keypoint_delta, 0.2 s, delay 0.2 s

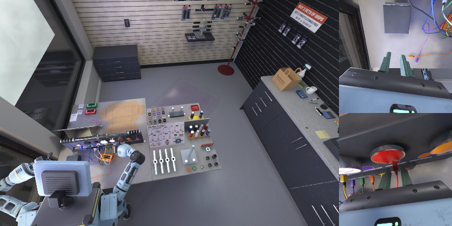R -480 1498 618, -10 79 61, 99 0 16, 26. L -982 1396 336, 0 100 8, 100 0 -4, 26. Base. Camera 1642, 3 82 57, 100 -3 0

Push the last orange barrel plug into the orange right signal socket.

R480466436475499485470500501 L500500499500499501500499501 B500500500
